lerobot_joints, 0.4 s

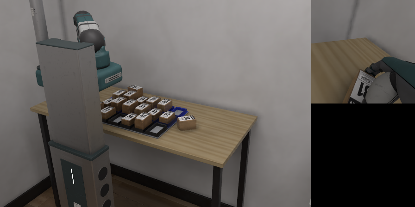R joints -50 76 90 -27 32, 423 474 41, -16 30 -94, 91 42 -2, 95, tips 15 -10 124, 21 101 125, 4 100 125. Torso joints 862. Base. Camera -978 -1006 851, 76 50 -40, 54 -84 -3
{"j1.pos": -49.6, "j2.pos": 76.4, "j3.pos": 89.7, "j4.pos": -26.5, "j5.pos": 31.5, "grip.pos": 99, "thumb_x.pos": 15.3, "thumb_y.pos": -9.7, "thumb_z.pos": 123.7, "index_x.pos": 20.8, "index_y.pos": 100.9, "index_z.pos": 125.3, "middle_x.pos": 3.6, "middle_y.pos": 99.8, "middle_z.pos": 124.8, "t1.pos": 862.3, "forward.pos": 0.0, "left.pos": 0.0, "turn_left.pos": 0.0}

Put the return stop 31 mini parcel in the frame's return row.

{"j1.pos": -49.2, "j2.pos": 61.7, "j3.pos": 100.3, "j4.pos": -17.1, "j5.pos": 20.8, "grip.pos": 84, "thumb_x.pos": 15.5, "thumb_y.pos": 8.0, "thumb_z.pos": 127.4, "index_x.pos": 20.2, "index_y.pos": 93.1, "index_z.pos": 127.4, "middle_x.pos": 4.5, "middle_y.pos": 87.6, "middle_z.pos": 124.8, "t1.pos": 862.5, "forward.pos": 0.1, "left.pos": 0.0, "turn_left.pos": 0.0}
